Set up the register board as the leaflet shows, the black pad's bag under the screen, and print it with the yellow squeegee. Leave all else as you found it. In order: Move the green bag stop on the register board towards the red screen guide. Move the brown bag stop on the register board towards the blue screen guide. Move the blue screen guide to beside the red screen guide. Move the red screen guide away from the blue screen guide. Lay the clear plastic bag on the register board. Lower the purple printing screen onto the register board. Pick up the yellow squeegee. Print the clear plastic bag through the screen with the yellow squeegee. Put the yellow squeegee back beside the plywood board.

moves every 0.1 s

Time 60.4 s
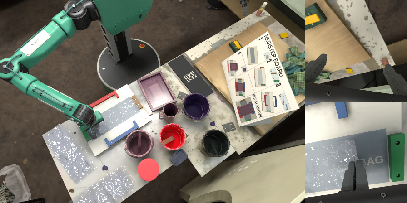C568 R423762319500600500416500445002e342691364 L636718490542591495512500599110e583688580

hold
hold
R500499500500500500540
R500499500500500500540
R499499500500500500540
R499499501500500500525
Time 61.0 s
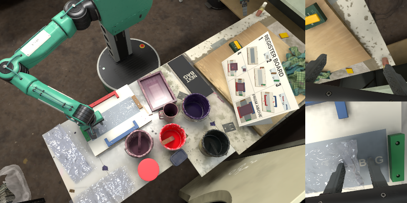C568 R423762319500600500416500445050e342691364 L636718490542591495512500599110e583688580

hold
hold
R500494501
R500485501
R505477505500499500534
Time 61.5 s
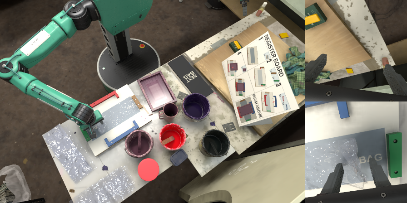C568 R423758320500600500416500445060e342691364 L636718490542591495512500599110e583688580

R515474512
R527479521
R536492529
R538505530500499500500e523503484
R534514527e525502484
